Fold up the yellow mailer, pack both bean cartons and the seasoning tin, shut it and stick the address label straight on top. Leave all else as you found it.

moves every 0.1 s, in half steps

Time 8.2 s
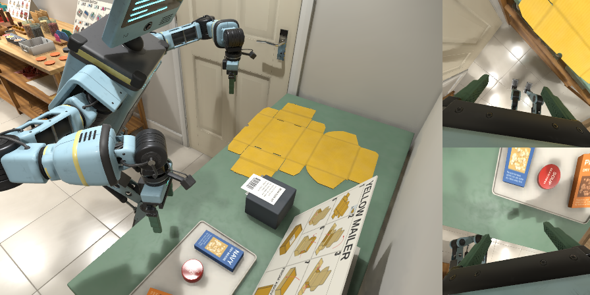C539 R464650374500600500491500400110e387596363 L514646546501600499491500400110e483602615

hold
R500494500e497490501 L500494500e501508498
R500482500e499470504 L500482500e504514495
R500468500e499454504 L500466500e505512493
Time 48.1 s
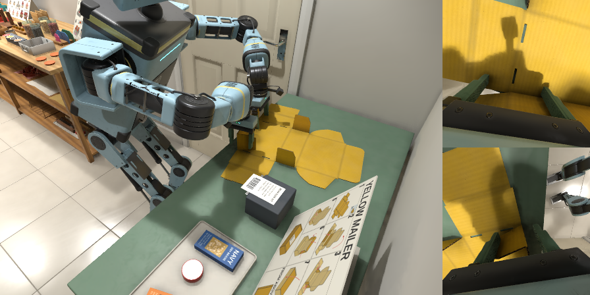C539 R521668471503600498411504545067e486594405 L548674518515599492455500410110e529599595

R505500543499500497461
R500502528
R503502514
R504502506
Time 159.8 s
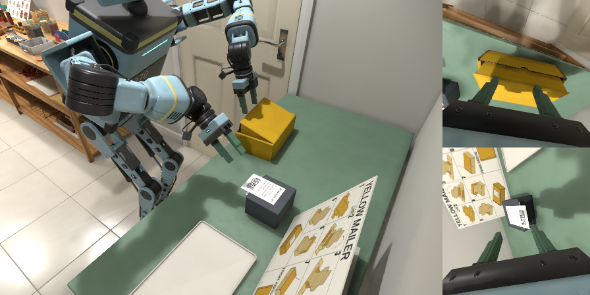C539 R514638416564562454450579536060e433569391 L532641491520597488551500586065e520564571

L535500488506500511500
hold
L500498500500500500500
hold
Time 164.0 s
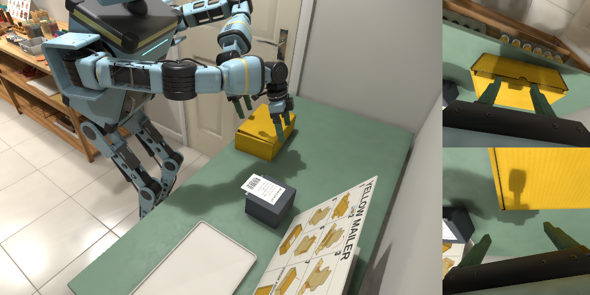C539 R560644458528594483538506592110e474585437 L527649494535592481550499587060e520566573

R528574545511530498500 L490512503492500486500
R501570532505514498500 L494528500
R487546517 L501532498
R488524504 L509522493500500500500
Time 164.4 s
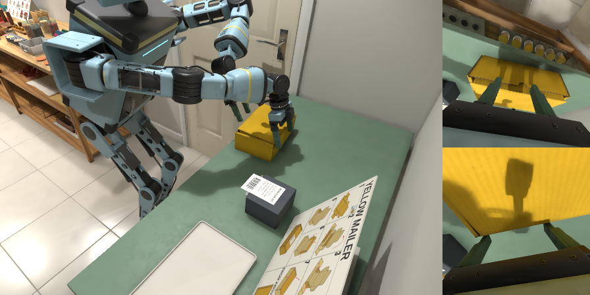C539 R562658466526595485551500586110e477594446 L526654495540589478549499587060e521568572

L517506489
L516500491
R499502502 L515496493
L515492495
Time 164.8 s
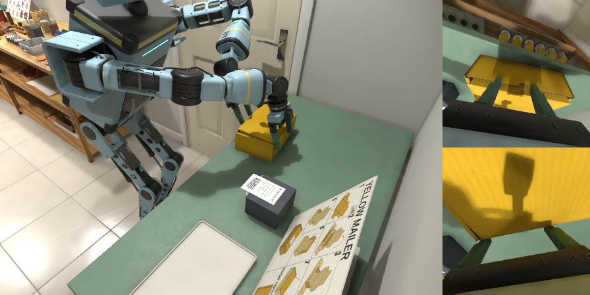C539 R562658465527595484551500586110e476594445 L528655493539589478550499586060e521569571

L513486494
L508484497
L500484500e496486499
L488488510e497484507
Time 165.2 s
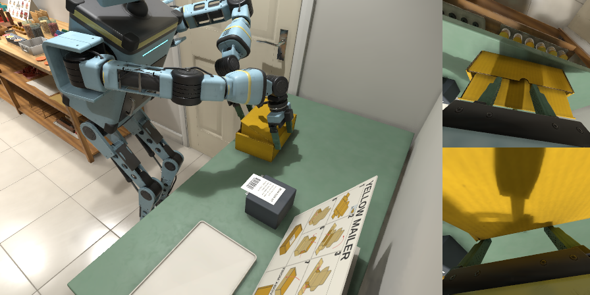C539 R562658465527595484551500586110e476594445 L529652493540589477550500587060e521567572

L480492514e498490506
L486496510
hold
hold
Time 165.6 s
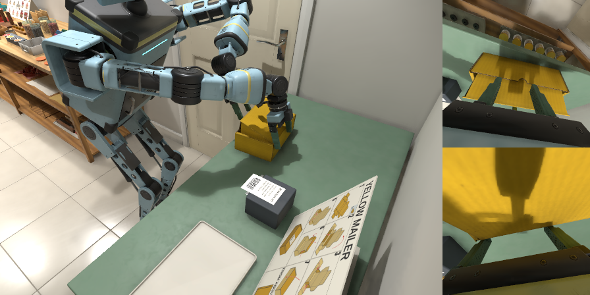C539 R561659466527595485550500586110e476594446 L526651494541589477550499587060e520566573

hold
L469506503496500494500
L440512507492500488500
R492500503 L429516507492500486500e499510470
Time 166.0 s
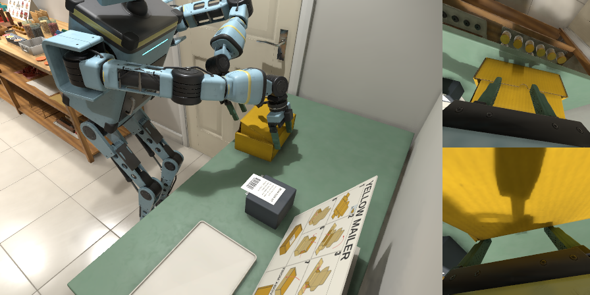C539 R562659466527595485550500586110e476594445 L520652495544586475549500587060e520567571

R485500507e496492481 L431514508492500486500
R475500514 L433512507492500486500
R469498518 L440510505492500486500
R464502523 L462512505
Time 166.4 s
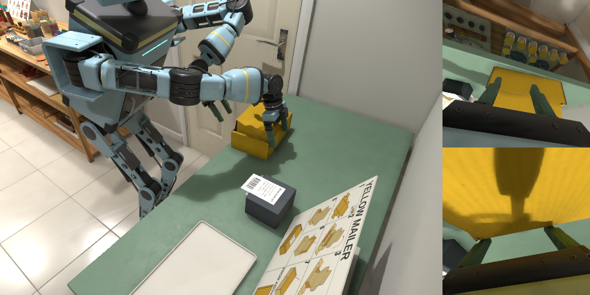C539 R557659469527595485551500586110e475592441 L505655497552580470549500587060e520571562

R464500523
R467500519
R473500515
R481500510
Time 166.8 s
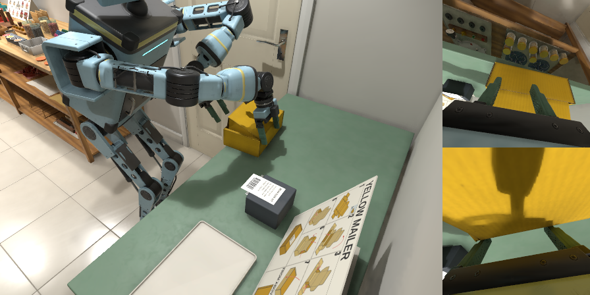C539 R549659473527595485550500586110e474591436 L504656497553579470549500587060e520572561

R488494504
R496462481496496499500
R502430456492488499460
R477432438482468497460
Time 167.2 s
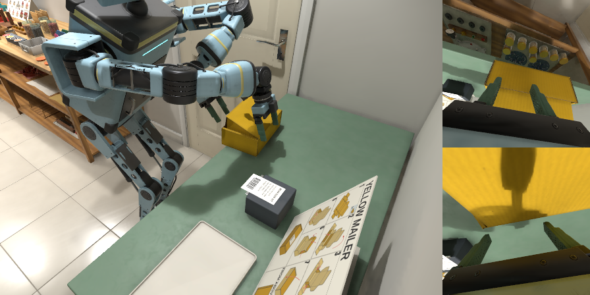C539 R548651469528594483547502588109e473586432 L504656497553579470549500587060e520572561

R445450432469450497460
R428462430464442495465e447442415
R428464430464440495500e439444419
R432470427463440497500e434454421
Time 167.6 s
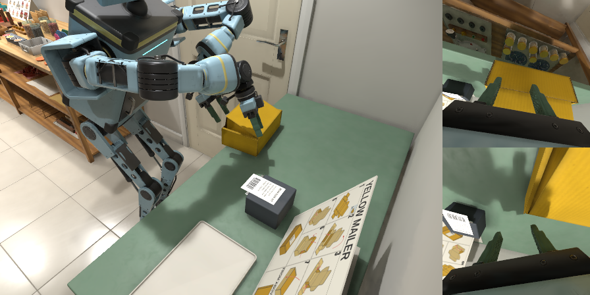C539 R534642454541587473509525596060e461573414 L504655497553579470549500587060e520571561

R436478422460442498500e429466428
R443488420456448503500e438472444
R450496419448456506500e449476459
R455504416447458505500e456478470
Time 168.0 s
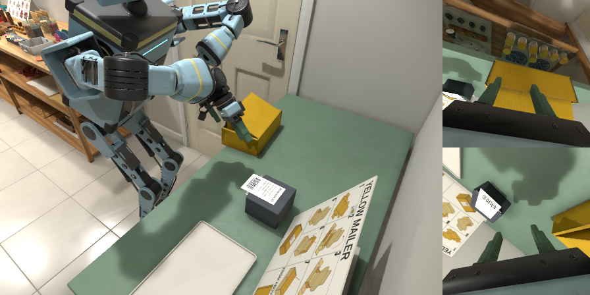C539 R522638437553577464473555579060e448567401 L504655497553579470549500587060e520571561

R457512415446458507500e450498462
R461512417448460506500e443522453
R465512424453466506500e440540449
R479506454471480504500
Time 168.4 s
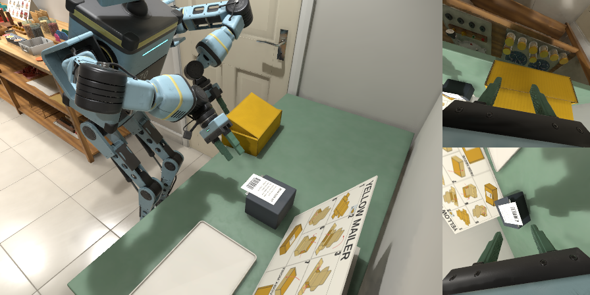C539 R513641419563563454452578541060e436570392 L504655497553579470549500587060e520571561

hold
hold
R499500502
L498506499499500497500
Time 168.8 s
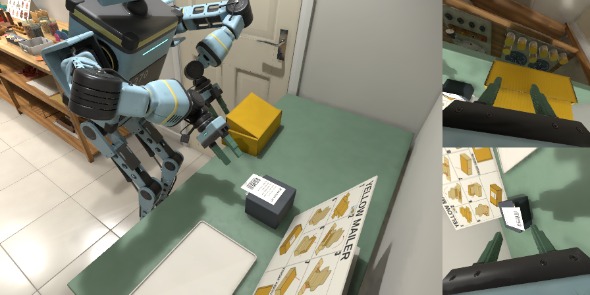C539 R512641417563562453450579536060e434571391 L504656497553579470549500587060e520572561

L502534494495500490500
L504562489491500484500
L505574487488500481500e496572455
L504572489488502481500
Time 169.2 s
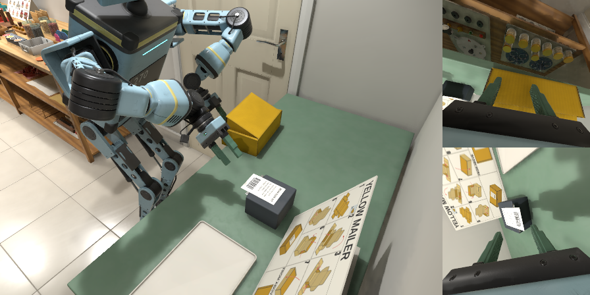C539 R512641417563562453450579537060e434571391 L505667495561572466549500587060e519583554

L505564491489502483500
L511552494492500486500
L519540494492500486500e490536481
L524530492492500486500e486510469
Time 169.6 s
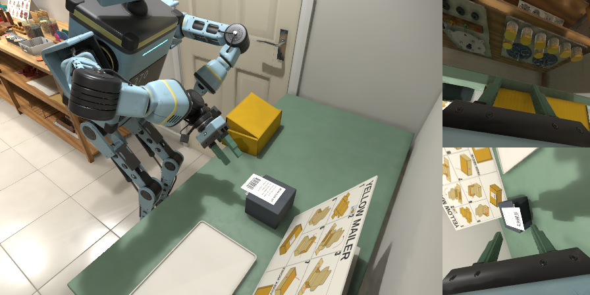C539 R512641417563562453450579537060e434571391 L507679493569561461550500587060e517595549

L531518491494500489500e483486459
L533506491495500492500e482474459
L523492496496500494500e490474477
L509482499
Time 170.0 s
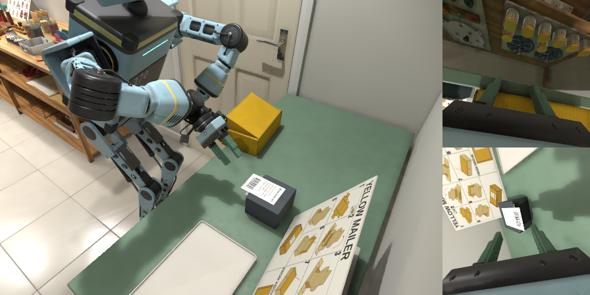C539 R512641417563562453450579537060e434571391 L513680491573555458550500587060e514591542

L503476499500500496500
L503470497497500492500
L507462494495500492500
L511456494495500492500e497472497
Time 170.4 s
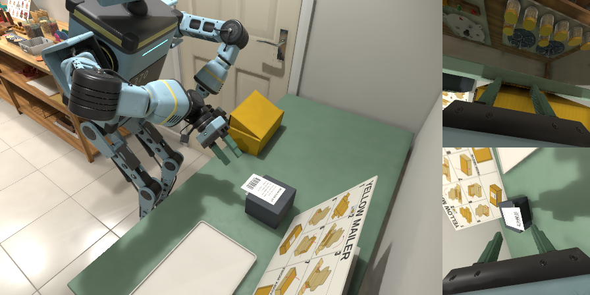C539 R512641417563562453450579537060e434571391 L514674491575551457550500587060e514588542

L514452492495500492500e497464497
L516448491497500492500e497460501
L519448488
L522448487
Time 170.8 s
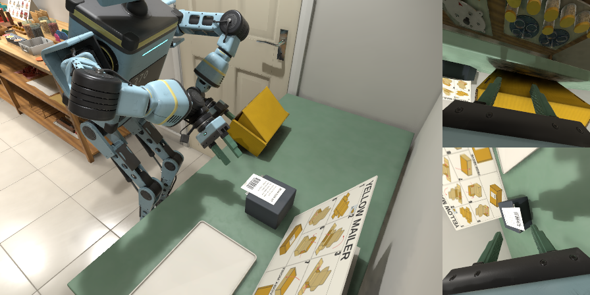C539 R512641417563562453450579537060e434571391 L518663489577546456550500587060e514579543

L527450485
L530454484
L531462482e499462515
L530468484e495464509
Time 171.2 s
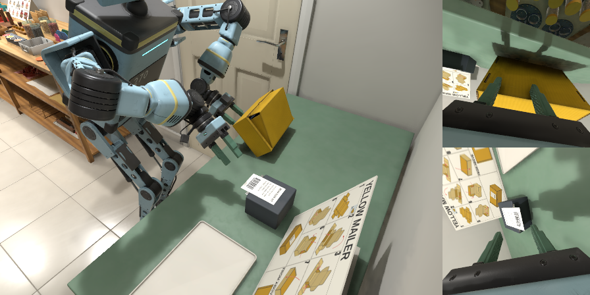C539 R512641417563562453450579537060e434571391 L524653486577546456550500587060e515570547

L528472483
L525480486
L522482487
L518490492
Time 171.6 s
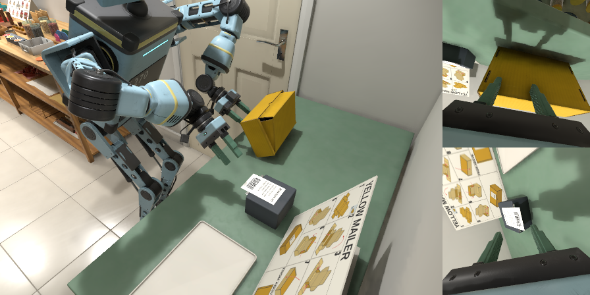C539 R512641417563562453450579537060e434572391 L529648482577546456550500587060e514565549

L510494495
hold
hold
hold
hold
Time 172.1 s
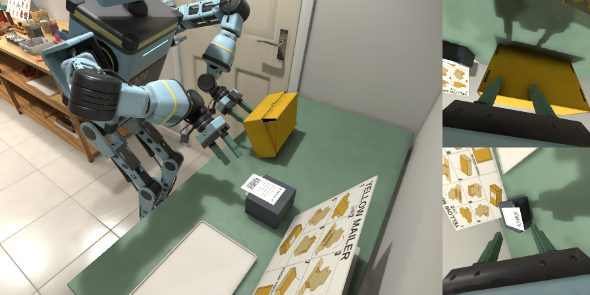C539 R512641417563562453450579537060e434572391 L530647482577546456550500587060e514565550

L492506503
L484512509
L475520514e500514489
L469526518e499520485
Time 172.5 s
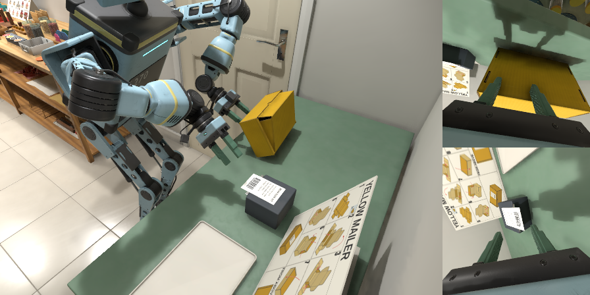C539 R512641417563562453450579537060e434572391 L527650484577546456550500587060e514567549

L465534519e501526481
L467538519
L470542516501498503500
L473544515
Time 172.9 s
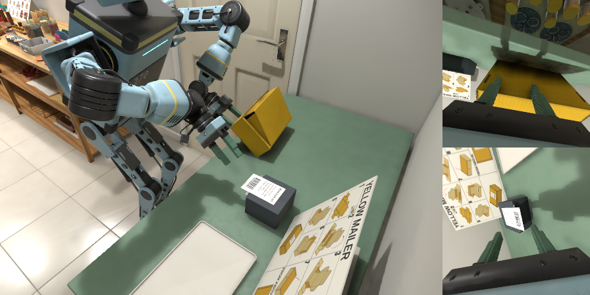C539 R512641417563562453450579537060e434571391 L520658488577547456549500587060e515574545

L478544513503500503500
L481544510502500505500e497532486
L486542508502500505500e499528491
L489538506504500506500e506534507
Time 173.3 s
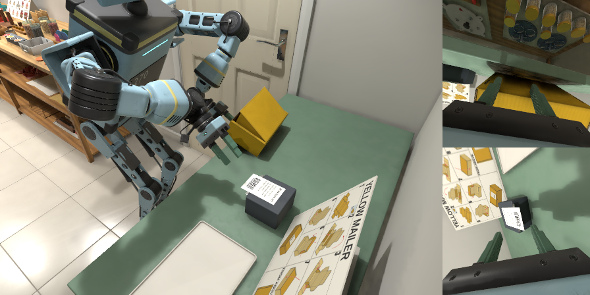C539 R512641417563562453450579537060e434571391 L516668490576550457549500587060e514582543

L492530503504500506500e511532517
L494524504504500506500e509526516
L488518504504500506500
L483514504503500508500
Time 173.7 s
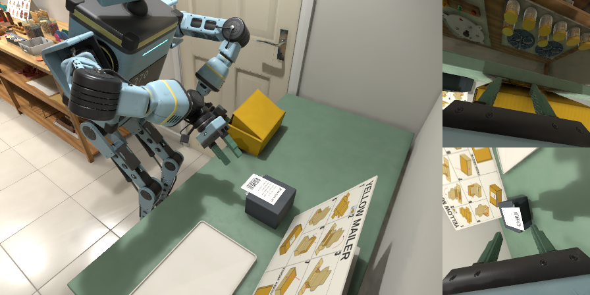C539 R512641417563562453450579537060e434571391 L514673491573555459549499587060e516588545

L483516504
L487520506
L487520506
L486514508
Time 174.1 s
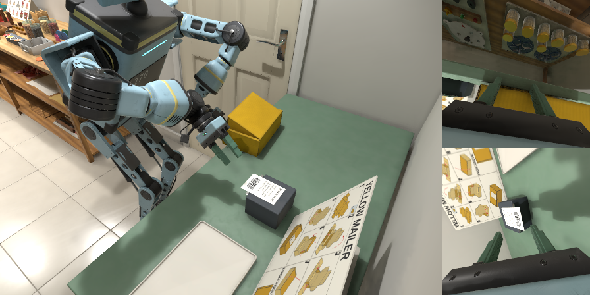C539 R512641417563562453450579537060e434571391 L511677492572557460549500587060e516591545

L484504509
L483494511502500501520
L492478514508500512500e508462514
L505464515513500522500e518428537
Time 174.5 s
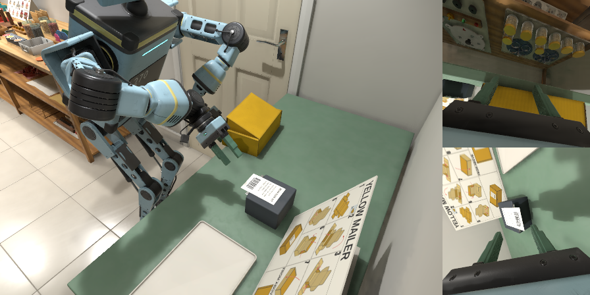C539 R512641417563562453450579537060e434571391 L508676494570560461549499587078e516590546

L518464513512500524500
L529478509510500519500e516462553
L537488499506500511500e515492551
L540496490502500505500e512496537
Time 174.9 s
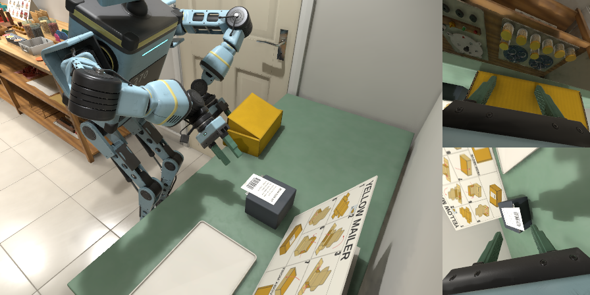C539 R512641417563562453450579537060e434571391 L514670496561572466549499587080e520580557

L541500483500500504500e506492519
R501500498 L540500479503500503500e504504517
L538500478503500503500e507514522
L536494484504500506500
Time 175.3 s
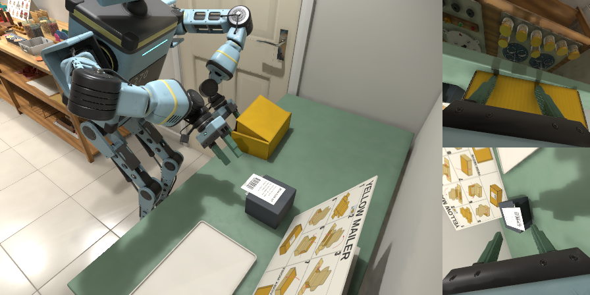C539 R512641417563561453451579537060e434571391 L522670492559574467549499587080e521581561

L518456498511500517500
L501412509516498530500
L496390511519498535500e490410550
L501388509521500536500e489430547
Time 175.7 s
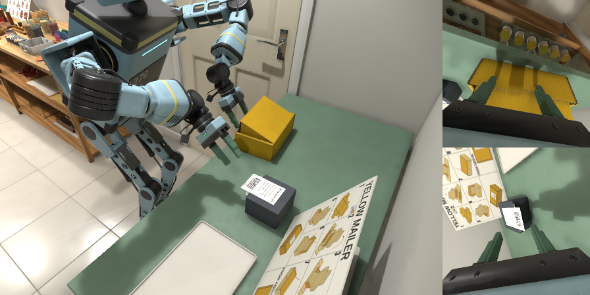C539 R512641417563562453450579537060e434571391 L524655493544586476549499587080e520567568

L522402500521500536500
L540420490519500535480
L556454483515500527500
L559488480510500519500
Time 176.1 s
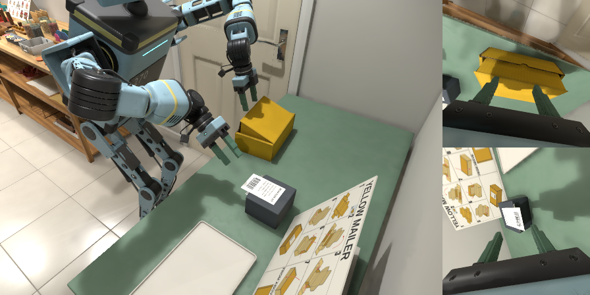C539 R512641417563562453450579537060e434571391 L532638491522597488549500587063e519561571

L539504487506500511500
hold
hold
hold
